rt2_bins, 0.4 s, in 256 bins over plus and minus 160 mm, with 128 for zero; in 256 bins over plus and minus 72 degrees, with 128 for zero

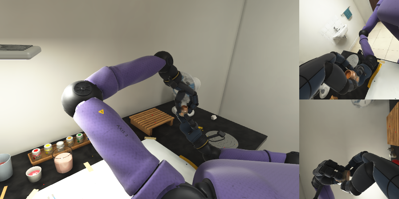R 526 202 994, -27 53 80, 89 46 -1, 23, tips 15 16 105, 26 55 107, 7 55 107. L 521 200 1016, 1 -1 -100, -34 94 -1, 22, tips 18 -19 106, 26 -56 107, 7 -56 107. Camera -95 322 1307, 92 2 -39, 4 -100 6

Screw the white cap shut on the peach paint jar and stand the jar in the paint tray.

0 128 128 128 128 128 128 229 128 128 128 128 128 128 128 128 128 128 128 128 128 128 128 231 128 128 128 128 128 128 128 128 128
